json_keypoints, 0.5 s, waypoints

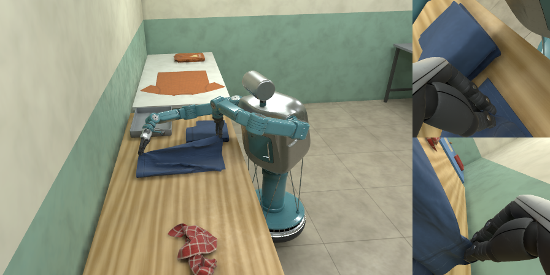R 808 -304 82, 57 14 -81, 52 70 49, 0, tips 19 41 126, 22 53 127, 8 49 126. L 390 -113 117, 17 24 -95, 54 79 30, 0, tips 14 -39 125, 22 -49 125, 3 -48 124. Base. Camera 1543 1199 1018, -55 -69 -46, -77 63 -2
{"right": {"points": [739.6, -320.7, 178.7, 803.0, -311.0, 76.7, 813.3, -296.9, 86.5], "thumb": [19.1, 41.4, 126.1], "index": [22.4, 53.5, 126.6], "middle": [7.9, 49.3, 126.1]}, "left": {"points": [369.6, -142.2, 231.3, 395.5, -105.2, 119.7, 384.6, -120.9, 113.7], "thumb": [14.0, -39.1, 124.7], "index": [21.9, -49.4, 125.3], "middle": [3.3, -48.2, 124.5]}, "base": [0.0, 0.0, 0.000]}

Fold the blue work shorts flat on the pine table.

{"right": {"points": [729.7, -336.9, 150.4, 796.2, -321.4, 51.3, 806.1, -307.7, 62.0], "thumb": [18.7, 77.7, 109.1], "index": [18.6, 29.6, 115.5], "middle": [4.7, 37.7, 119.3]}, "left": {"points": [342.7, -179.6, 179.1, 375.8, -132.2, 73.4, 365.4, -147.2, 65.3], "thumb": [18.7, -70.1, 108.9], "index": [18.3, -28.7, 114.5], "middle": [5.0, -39.9, 119.5]}, "base": [0.1, 0.2, 0.000]}
